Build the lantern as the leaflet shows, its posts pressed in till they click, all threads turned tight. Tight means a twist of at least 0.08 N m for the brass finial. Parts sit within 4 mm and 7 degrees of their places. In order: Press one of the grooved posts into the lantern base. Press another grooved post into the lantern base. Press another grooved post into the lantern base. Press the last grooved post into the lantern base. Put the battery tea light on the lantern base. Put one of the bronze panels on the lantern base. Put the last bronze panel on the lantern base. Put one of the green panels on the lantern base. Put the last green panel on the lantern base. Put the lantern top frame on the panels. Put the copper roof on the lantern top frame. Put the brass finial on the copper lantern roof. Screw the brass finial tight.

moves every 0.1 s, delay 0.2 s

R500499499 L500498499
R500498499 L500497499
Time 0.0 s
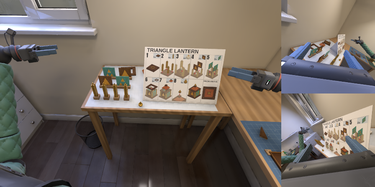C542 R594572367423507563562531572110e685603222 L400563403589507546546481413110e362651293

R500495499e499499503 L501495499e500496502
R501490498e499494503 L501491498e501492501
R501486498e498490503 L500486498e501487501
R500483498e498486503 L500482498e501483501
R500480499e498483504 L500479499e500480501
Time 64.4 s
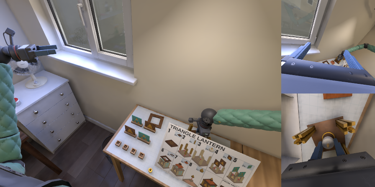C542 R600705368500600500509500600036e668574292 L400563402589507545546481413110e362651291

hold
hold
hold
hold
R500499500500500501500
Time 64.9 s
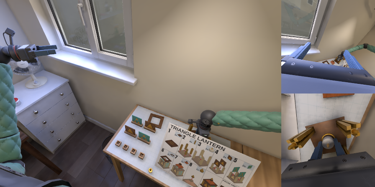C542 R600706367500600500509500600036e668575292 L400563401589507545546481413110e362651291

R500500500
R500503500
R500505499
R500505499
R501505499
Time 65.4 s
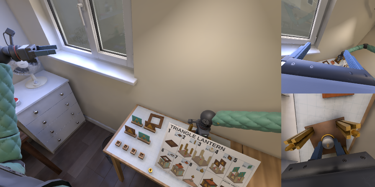C542 R600707368500600500509500600036e668575292 L400563402589507545546481413110e362651291

R501503499
hold
hold
R500500499500500500513
hold
hold
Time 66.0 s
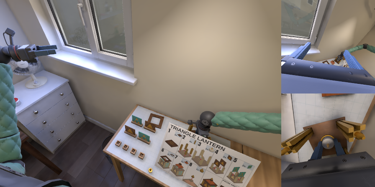C542 R600709368500600500509500600036e667577292 L400563402589507545546481413110e362651291

hold
R500493498
R500483498
R501469499
R502456499
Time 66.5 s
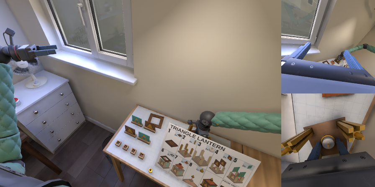C542 R600708368500600500509500600049e667577292 L400563401589507545546481413110e362651291

R498448499500500501500e507474496
R493446500500501502500e506473497
R480454503501503506500e502483500
R462471506501506510500e496500506
R448485509502508514500e490513512
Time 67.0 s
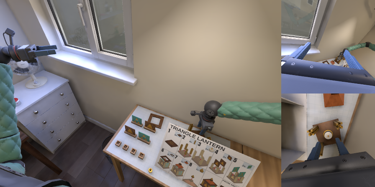C542 R596683369496600501511499599049e672563288 L400563402589507545546481413110e362651291

R442498510503508515500e487521515
R441503511504508516481e485525516
R442505510504509516500e484529515
R442504510505509516500e484528514
R442505510505509516500
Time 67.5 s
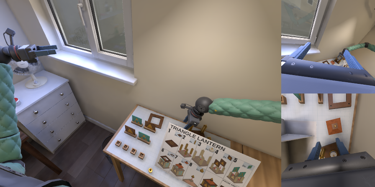C542 R567681374471595508525499597048e667571293 L400563402589507545546481413110e362651291

R443505511506509515500
R443505511506509515500
R444506511506508515500e477535513
R447507512506508513500e475535513
R456509510505506510500e476532512
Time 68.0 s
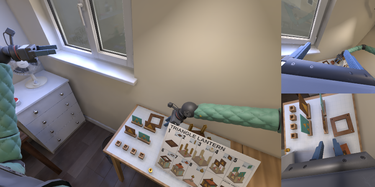C542 R537684381450583522540500592030e659587299 L400563401589507545546481413110e363651291

R470511507503504506500e480526509
R485509504502502503500e486516507
R494504501
hold
hold
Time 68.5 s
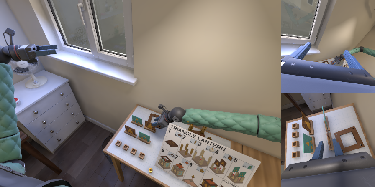C542 R524688384443577529546500589030e652597302 L400563401589507545546481413110e363651291

hold
R496506501
R491513504
R487517505500500501500
R487517506
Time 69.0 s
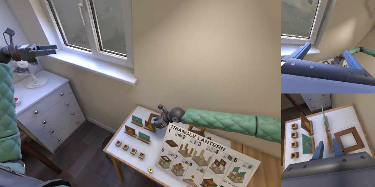C542 R522691386443577530546500589030e649600303 L400563401589507545546481413110e363651291

R490513504
R493507502
R497503500
hold
hold
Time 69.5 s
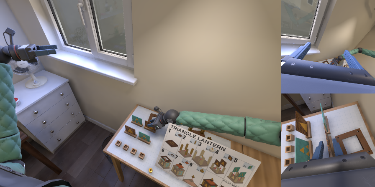C542 R517697388443576530546500589030e644604305 L400563401589507545546481413110e363651291

R500498498500500500470
hold
hold
R501499499
hold
hold
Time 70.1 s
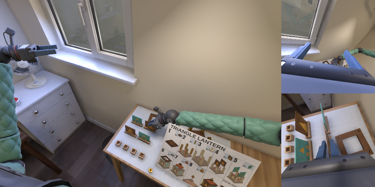C542 R517697388443576530546500589002e644604306 L400563401589507545546481413110e363651291

hold
hold
R501489498e498493505
R503478497e503486505
R515469493500498500500
R528467487500495500500
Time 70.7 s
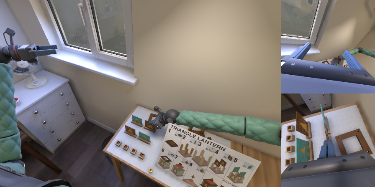C542 R517694388443576530546500589002e645602306 L400563401589507545546481413110e363651291

R540471483500494500500
R546477480500493500500
R550481479500493500500e531480473
R549483479500493500500e529484471
R549483480500493500500e527489468
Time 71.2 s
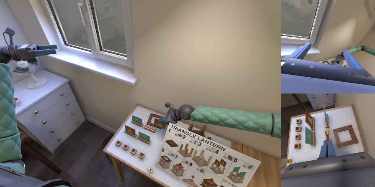C542 R538680380440576524537500593002e662588295 L400563401589507545546481413110e363651291

R549483480499492500500e526493465
R550482479499492500500e525494463
R548483479500493501500e522495464
R550483479500493500500
R550483480500493500500
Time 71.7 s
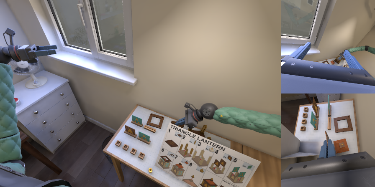C542 R563672370437576516524500597002e677582275 L400563402589507545546481413110e362651291

R551483479500493500500
R551484479500493500500
R549489480500493500500e512492472
R543496482500493500500
R529506488
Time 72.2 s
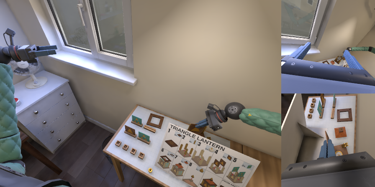C542 R586665361436576509513500599002e685579258 L400564402589507545546481413110e362652292

R513513494499498500500
R504512497
R501504499
hold
hold
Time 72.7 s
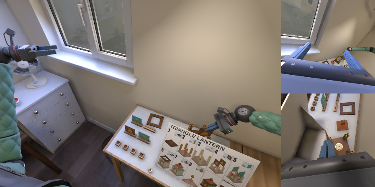C542 R597669357436576505508501600002e687579251 L399563402589507545546481413110e362651292

hold
hold
R501500498501500500500
R500501498
R500505498
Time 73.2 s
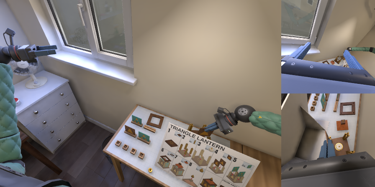C542 R597668357436576505508500600002e687578251 L399563402589507545546481413110e362651292

R500509499
R501512499
R500512499
R500517498
R501522498
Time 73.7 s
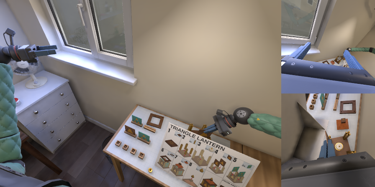C542 R596674357436576505508500600002e687581251 L399563402589507545546481413110e362651292

R501528498
R501531499e492516512
R501531499e492514512
R500527499
R500520498
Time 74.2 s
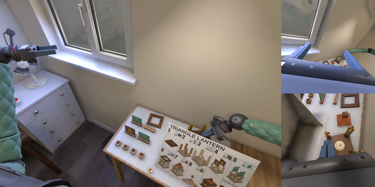C542 R597688357436576505508500600002e684588254 L399563402589507545546481413110e362651292

R500512499
R501505499
hold
hold
hold
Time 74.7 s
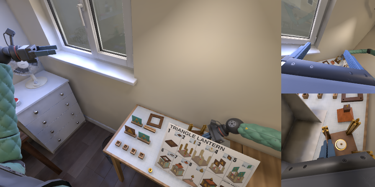C542 R597695357436576505508500600002e683591255 L399564402589507545546481413110e362652292

R500500499500501500518
hold
hold
hold
hold
hold
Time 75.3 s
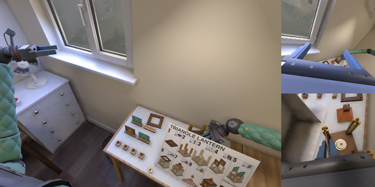C542 R597695357436576506509500600020e683591255 L400564402589507545546481413110e362652292

R502497498
R507491498
R512483499
R511474504500501499500
R505470511500502497500
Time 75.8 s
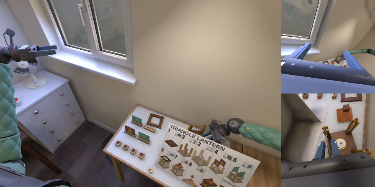C542 R599692357436576506509500600020e684589254 L399564402589507545546481413110e362651291

R486477521499503496500
R467490528499504496500e486495542
R456497532499504495500e480498551
R456499529499504494500e478500549
R454499525499504495500e476500548
